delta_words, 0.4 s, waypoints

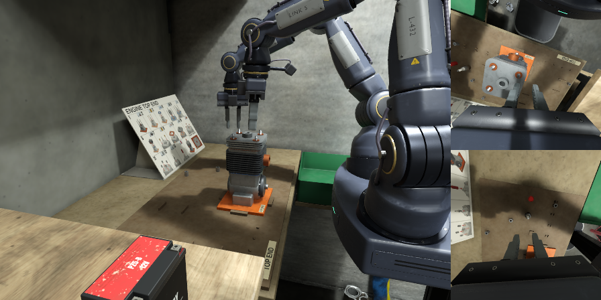R 26 244 1045, 1 100 0, 100 -1 -6, 26. L 70 174 753, -5 100 1, -6 1 -100, 26. Base. Camera 1242, 0 31 95, 100 1 0

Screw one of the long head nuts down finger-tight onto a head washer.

R left 59 down 95 away 4 ccw 25 open 4 L left 40 down 12 near 115 ccw 23 tipright 2 B500500500
